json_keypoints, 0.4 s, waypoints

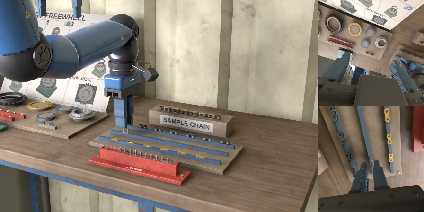R 509 -290 47, 0 0 -100, -98 18 0, 16. L 616 -67 293, 0 0 -100, 0 -100 0, 94. Base. Camera -433 -676 420, 91 29 -31, 30 -95 0
{"right": {"points": [508.7, -289.8, 167.3, 526.6, -293.4, 47.3, 491.4, -286.8, 47.2]}, "left": {"points": [616.2, -67.3, 413.4, 616.2, -124.3, 293.4, 616.1, -10.3, 293.5]}, "base": [0.0, 0.0, 0.000]}

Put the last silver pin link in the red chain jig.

{"right": {"points": [507.9, -289.5, 154.6, 525.5, -292.6, 34.6, 490.2, -286.8, 34.6]}, "left": {"points": [616.3, -67.4, 413.4, 616.3, -124.3, 293.4, 616.3, -10.3, 293.4]}, "base": [0.1, 0.0, 0.000]}
